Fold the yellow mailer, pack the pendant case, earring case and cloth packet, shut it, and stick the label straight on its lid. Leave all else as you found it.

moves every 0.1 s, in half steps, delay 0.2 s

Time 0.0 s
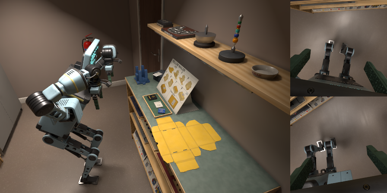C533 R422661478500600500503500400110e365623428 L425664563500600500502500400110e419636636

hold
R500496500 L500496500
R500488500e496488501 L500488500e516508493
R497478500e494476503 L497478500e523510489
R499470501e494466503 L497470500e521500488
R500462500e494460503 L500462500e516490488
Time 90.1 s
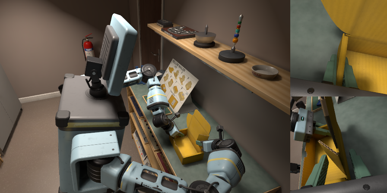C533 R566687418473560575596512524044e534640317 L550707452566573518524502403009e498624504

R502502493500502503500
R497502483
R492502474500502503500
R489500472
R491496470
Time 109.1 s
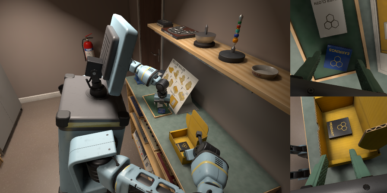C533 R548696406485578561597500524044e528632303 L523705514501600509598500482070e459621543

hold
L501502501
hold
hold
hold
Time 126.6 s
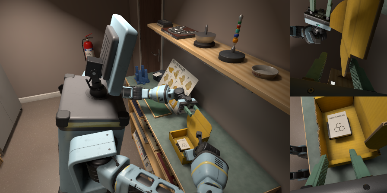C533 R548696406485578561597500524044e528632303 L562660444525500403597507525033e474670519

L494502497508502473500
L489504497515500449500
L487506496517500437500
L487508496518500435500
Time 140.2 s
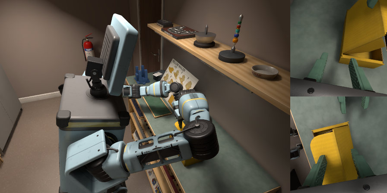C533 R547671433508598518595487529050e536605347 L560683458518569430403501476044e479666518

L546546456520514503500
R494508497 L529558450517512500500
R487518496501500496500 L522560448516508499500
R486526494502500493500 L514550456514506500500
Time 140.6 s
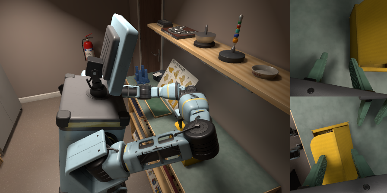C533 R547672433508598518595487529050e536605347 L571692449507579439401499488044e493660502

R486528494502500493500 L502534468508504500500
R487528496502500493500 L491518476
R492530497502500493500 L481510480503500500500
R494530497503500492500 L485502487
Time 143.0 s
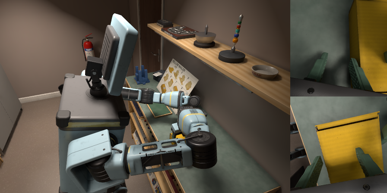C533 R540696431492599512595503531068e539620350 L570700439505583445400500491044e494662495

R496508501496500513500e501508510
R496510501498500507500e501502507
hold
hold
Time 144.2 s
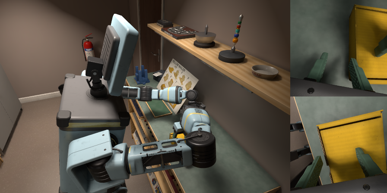C533 R540695431484598510594512531068e539620351 L569690445510579439401500484044e492661502

R502448476520510492500 L441424568507492504500
R503438472527516491500 L436434581515494505500
R504438487533530499500 L432442591518496505500
R504446510532542511500e488492439 L430448595521496505500
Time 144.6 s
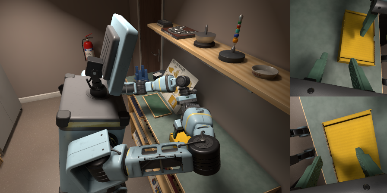C533 R541682426491596525597502524068e538614336 L555670461514581443403500476044e481657521

R505464531529548522500e495500472 L429460599521496502500
R506478547525552529500 L427470603521496499500e431466564
R505488554523552533500 L424482606523494498500
R506486555523552533500 L424486606524494496500
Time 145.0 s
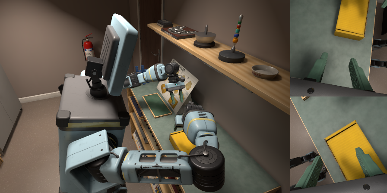C533 R542674432492587549598515490068e537614329 L539661482516589457404504472044e468649535

R507490554521552533500 L426496605524494496500
R510486554522552532500 L430494601523496495500
R509486555523552533500 L442496581518496496500
R509488553522552534500e502492523 L459496556513498499500
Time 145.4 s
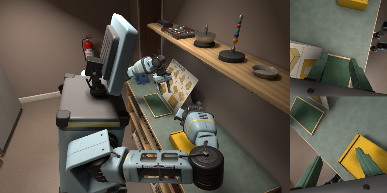C533 R543671444495576565581542458068e538617332 L523659505522594475406514469044e448644546

R510490548521550530500 L480498528506498500500
R510490545519546529500e504496524 L494500508
R509490544521546530500e508536520
R512488544521548530500e510570519
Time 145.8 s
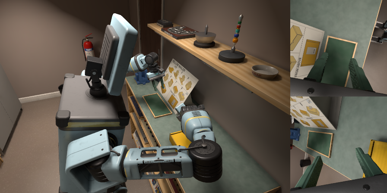C533 R545668454503565576553563443068e538615336 L517659512524595480407517468044e440642548

R513486546521550530500e507576527
R515490547522552532500
R515490547522552532500
R513490546522552532500
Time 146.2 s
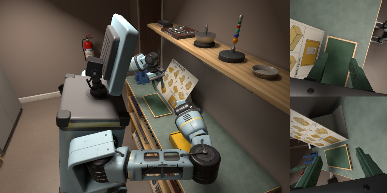C533 R547666464518556581514580442068e540627341 L517659512524595480407517468044e440642549

R511492534517540523500
R507496516508518511500
R501500501503504503500 L500500500
R499502499
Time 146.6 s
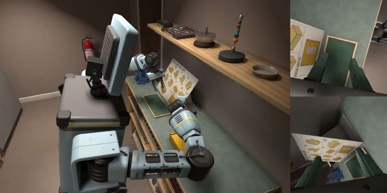C533 R550664473533550580480586454068e539641352 L517659513523595480407516468044e440642549

hold
hold
hold
R499500501 L499500501
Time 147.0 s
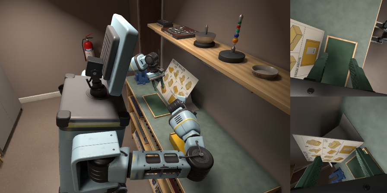C533 R550664473533550580480587454068e539641352 L517659513523595480407516468044e440642549

hold
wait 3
B500502500
B500505500
L499500501 B500507500
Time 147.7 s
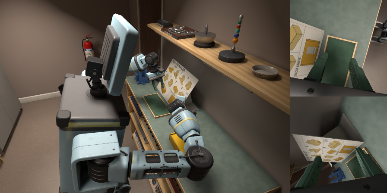C533 R549664473533550580480587454068e539641352 L517659513523595480407516468044e440642549

B500509500
B500511500
B499513500
B499515500
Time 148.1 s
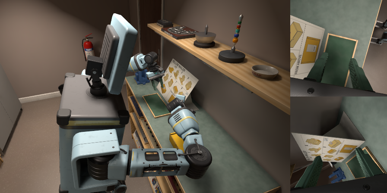C533 R549664476533550580480587454068e538641355 L516659515523595480407516468044e439642551

B500518500
B500520500
B499522500
B499523500
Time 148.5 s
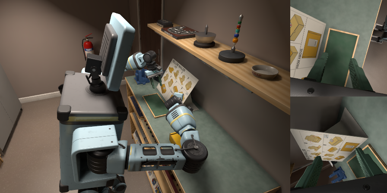C533 R546664483533550580480587454068e535641363 L514658523523595480407516468044e437642560

B500525500
B500527500
B499529500
B499530500
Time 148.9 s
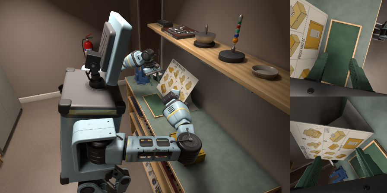C533 R544664492533550580480587454068e533641371 L511658531523595480407516468044e434642568

B499531500
B499533500
B499534500
B499535500
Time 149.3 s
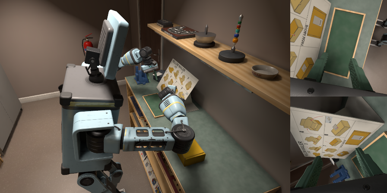C533 R539664506533550580480587454068e528641387 L507659546523595480407516468044e429642584

B499536500
B500538500
B500538500
B499538500
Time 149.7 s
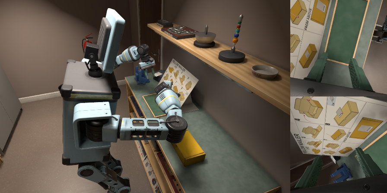C533 R535664519533550580480587454068e525641399 L503659559523595480407516468044e426642595

B499539500
B499540500
B499540500
B499539500
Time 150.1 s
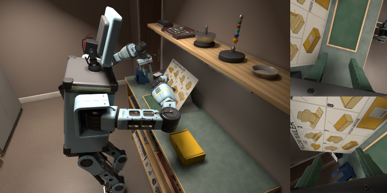C533 R530664538533550580480587454068e519641419 L498659578523595480407516468044e420642616

B499539499
B499540499
B499540500
B499539501
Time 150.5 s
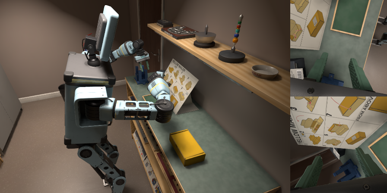C533 R525664555533550580480587454068e514641436 L493659594523595480406516469044e415642633

B499538500
B499537500
B499536500
B499536500
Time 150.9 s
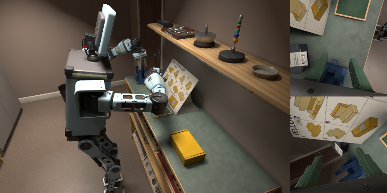C533 R520664571533550580480587454068e509641452 L488659611523595480407516468044e410642649

B499535500
B499534500
B500532500
B500531500
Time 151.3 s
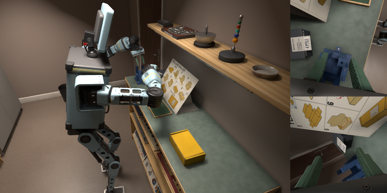C533 R515664587533550580480587454068e504641467 L483659626523595480407516468044e406642664

B499529500
B499528500
B499526500
B500525500
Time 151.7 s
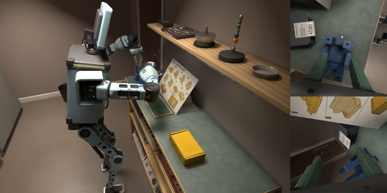C533 R512664599533550580480587454068e500641480 L479659639523595480407516468044e402642677

B500523500
B500521500
B499518500
B499516500
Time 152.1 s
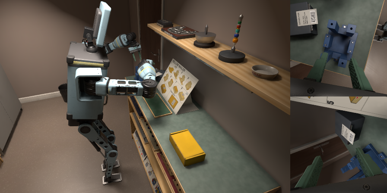C533 R509664610533550580480587454068e498641490 L476659650523595480407516468044e399642687

B500514500
B500513500
B500511500
B500508499
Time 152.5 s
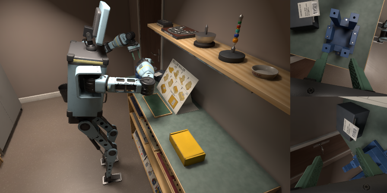C533 R507664616533550580480587454068e496641496 L474659656523595480407516468044e397642693

B500505500
B499503500
hold
hold
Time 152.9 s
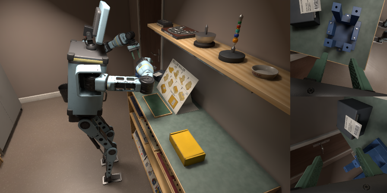C533 R506664619533550580480587454068e495641499 L473659659523595480407516468044e396642695

hold
hold
R508520500506500497462
R516540502511498495500
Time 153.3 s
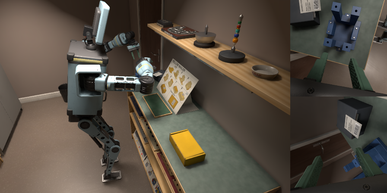C533 R506664619533550580480587454068e495641498 L473659659523595480407516469044e396642695

R521554502516498493500
R524554502517498492500
R520552500516498493500e483556488
R517540500511500495500e485542493
